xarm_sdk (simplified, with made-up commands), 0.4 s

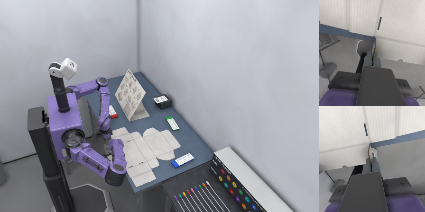R 310 -180 854, 3 0 -100, 11 -99 0, 7. L 281 60 854, 2 0 -100, 12 -99 0, 7. Base. Camera 113 -1267 2222, 31 73 -61, 93 -36 4
right.set_servo_cartesian([309.5, -179.6, 854.5, 179.9, -1.6, 6.3])
right.set_gripper_position(62)
left.set_servo_cartesian([280.9, 60.2, 854.2, -180.0, -1.4, 6.6])
left.set_gripper_position(61)
base.move(0.0, 0.0, 0.0)

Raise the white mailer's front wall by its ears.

right.set_servo_cartesian([330.3, -177.3, 864.2, 179.7, 18.8, 6.3])
right.set_gripper_position(61)
left.set_servo_cartesian([301.8, 62.9, 864.1, -179.8, 18.7, 6.5])
left.set_gripper_position(56)
